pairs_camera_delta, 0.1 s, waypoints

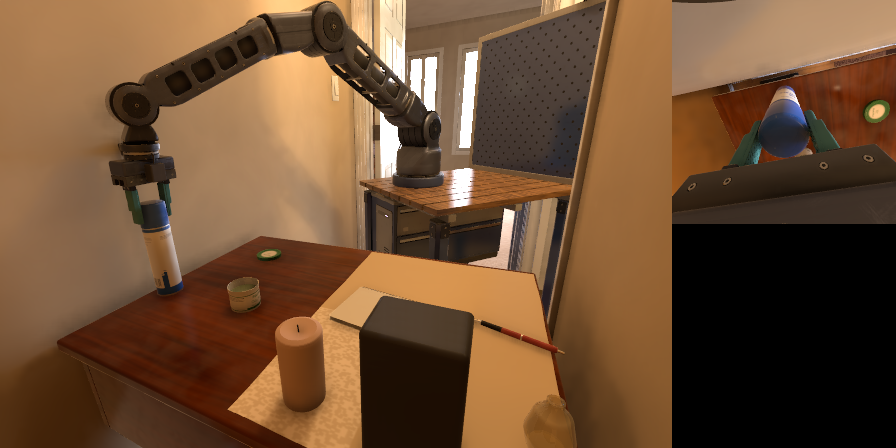R -402 -22 689, -2 94 34, 43 -30 85, 56. Camera 361, -5 -95 -31

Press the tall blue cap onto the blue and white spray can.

position x=+1 y=-4 z=-2 rotation rx=-0.2 ry=-0.6 rz=-0.6 grip=-11
